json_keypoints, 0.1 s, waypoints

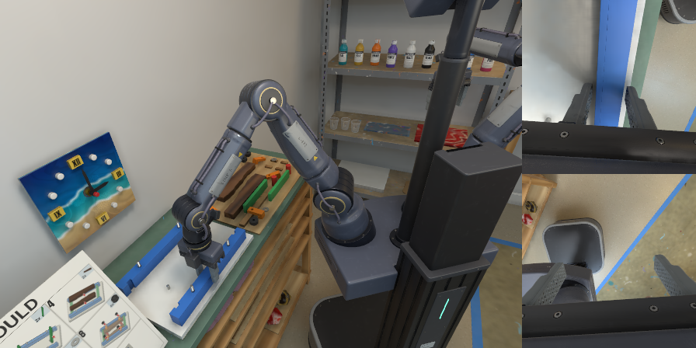R 312 -317 1136, 0 0 -100, 0 -100 0, 110. L -29 593 912, 0 0 -100, -62 -78 0, 41. Base. Camera -591 507 1591, 82 -12 -56, -20 -98 -7
{"right": {"points": [312.0, -316.7, 1255.7, 311.9, -251.7, 1135.7, 311.9, -381.7, 1135.7]}, "left": {"points": [-28.7, 593.7, 1031.8, -47.6, 569.9, 911.9, -9.8, 617.1, 911.8]}, "base": [0.0, 0.0, 0.000]}

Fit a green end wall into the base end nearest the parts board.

{"right": {"points": [312.7, -317.1, 1255.4, 312.6, -252.0, 1135.5, 312.6, -382.0, 1135.4]}, "left": {"points": [-29.1, 593.7, 1041.8, -47.8, 570.0, 921.8, -9.7, 617.0, 921.9]}, "base": [0.3, -0.2, -0.001]}
